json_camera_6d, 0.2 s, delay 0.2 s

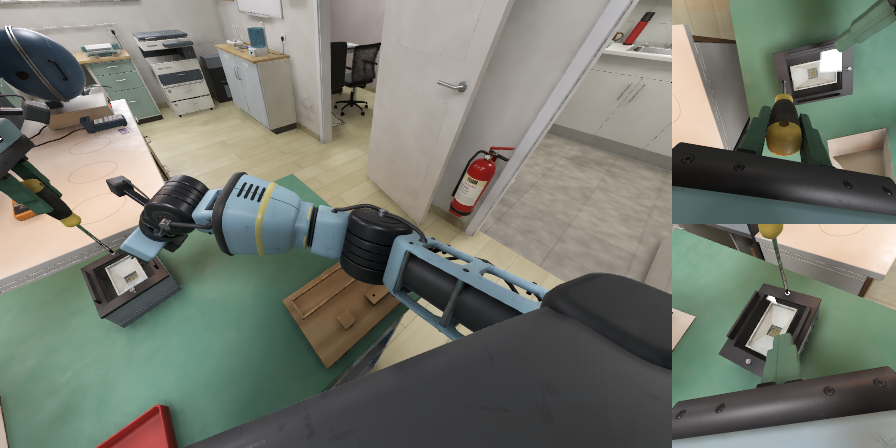R -401 49 461, -76 38 53, 11 -72 69, 0. L -523 -44 402, 0 69 72, 40 66 -63, 33. Base. Head -18 47. Camera 497, 0 -69 -73
{"right": {"position": [-0.401, 0.049, 0.461], "rotation": [-0.638, -0.582, -0.504, 0.115, -0.719, 0.685], "gripper": 0.000}, "left": {"position": [-0.523, -0.044, 0.402], "rotation": [0.917, -0.289, 0.274, 0.398, 0.664, -0.633], "gripper": 0.033}, "base": [0.000, 0.000, 0.000], "head": [-0.312, 0.816]}

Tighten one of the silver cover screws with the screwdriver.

{"right": {"position": [-0.401, 0.049, 0.462], "rotation": [-0.640, -0.580, -0.504, 0.114, -0.720, 0.685], "gripper": 0.000}, "left": {"position": [-0.523, -0.044, 0.407], "rotation": [0.871, 0.351, -0.344, -0.491, 0.633, -0.598], "gripper": 0.000}, "base": [0.000, 0.000, 0.000], "head": [-0.309, 0.817]}
